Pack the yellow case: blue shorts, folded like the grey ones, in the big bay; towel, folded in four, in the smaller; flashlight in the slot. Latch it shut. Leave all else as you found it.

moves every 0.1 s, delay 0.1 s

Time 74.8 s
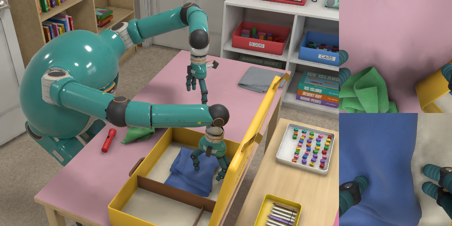C535 R532737496492600503591508459063t500459646i512540647m488539647e462678502 L526708573500600499534499406109t500564645i512438647m488438647e524656649

R501497499 L497497511500497501500
R501496499 L496497511501497500500
R501493500 L496498511501497500500
R500489500 L496498511500497500500
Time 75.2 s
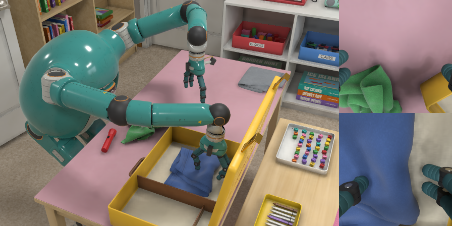C535 R532736496492600503591508459063t500459646i512539647m488539647e462678502 L524707577500600500537500407109t500564645i512438647m488438647e524656652

R499485500500500499500 L496497511500497500500
R499482501500501498500 L496497511500496500500
R499480501499501498500 L496498511500497500500
R499479502499500498500 L496498512500497500500
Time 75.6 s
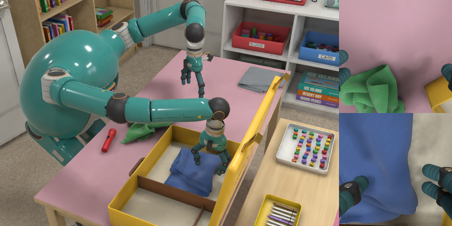C535 R532730496494600503591507458063t500459646i512539647m488539647e461675501 L522706582500600500542500409109t500564645i512438647m488438647e524655657

R498478503 L496498512500497500500
R495478506500500499500 L496497511500496500500
R493478510499500499500e490485494 L496497510500496500500
R491478513499500498500e488482492 L497497511501497500500
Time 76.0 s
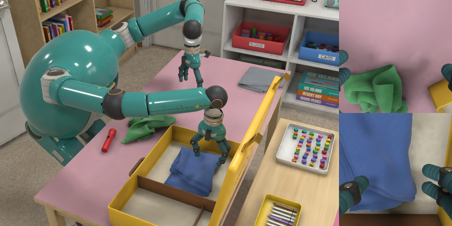C535 R531720497496600502591504458063t500459646i512539647m488539647e459670500 L521705587500600499547499411109t500564645i512438647m488438647e523654662

R490478515e488485493 L497498511501497501500
R489479516500500499500 L496499511500497501500
R489479518500500499500 L496497510500497500500
R489481518500499499500 L496497510500497500500
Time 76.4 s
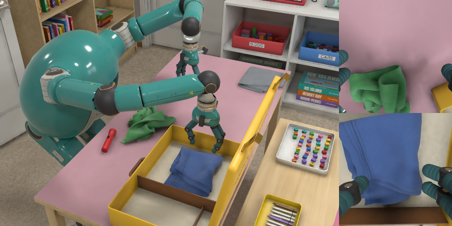C535 R527711503499600501591502458063t500459646i512539647m488539647e454664497 L519704592500600500551500414109t500564645i512438647m488438647e523654666

R489483517500498499500 L497498509500497500500
R490485517500495500500 L497498509500498500500
R491487517500493500500 L497498509500498500500
R491488517500492500500 L497498508500497500500
